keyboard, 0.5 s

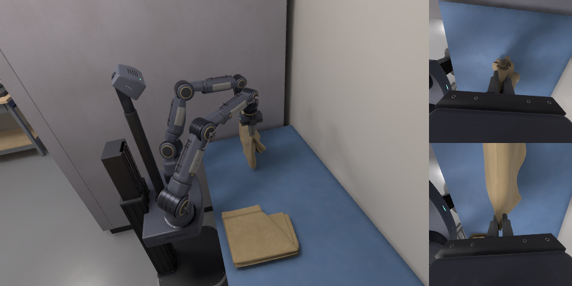R 93 763 1101, 0 100 0, 99 0 17, 7. L 59 771 1307, 0 100 0, 99 0 17, 8. Base. Camera 1049, -8 58 81, 99 14 0

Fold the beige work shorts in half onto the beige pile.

R> r1 x2 L> a1 r1 x3
